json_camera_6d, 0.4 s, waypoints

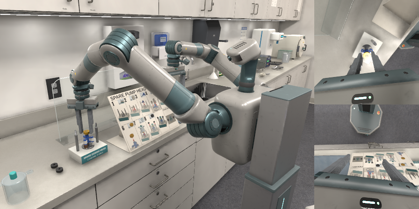R 85 -48 1266, 0 94 34, -78 21 -59, 128. L -335 124 1092, 0 94 34, 100 2 -6, 37. Base. Camera 615, 0 -94 -34
{"right": {"position": [0.085, -0.048, 1.266], "rotation": [0.625, 0.262, -0.736, -0.781, 0.210, -0.589], "gripper": 0.128}, "left": {"position": [-0.335, 0.124, 1.092], "rotation": [0.058, -0.335, 0.940, 0.998, 0.019, -0.055], "gripper": 0.037}, "base": [0.000, 0.000, 0.000]}

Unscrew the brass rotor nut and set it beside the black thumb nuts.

{"right": {"position": [0.085, -0.048, 1.265], "rotation": [0.625, 0.263, -0.735, -0.781, 0.209, -0.589], "gripper": 0.128}, "left": {"position": [-0.335, 0.126, 1.091], "rotation": [0.756, -0.215, 0.619, 0.655, 0.256, -0.711], "gripper": 0.037}, "base": [0.000, 0.000, 0.000]}
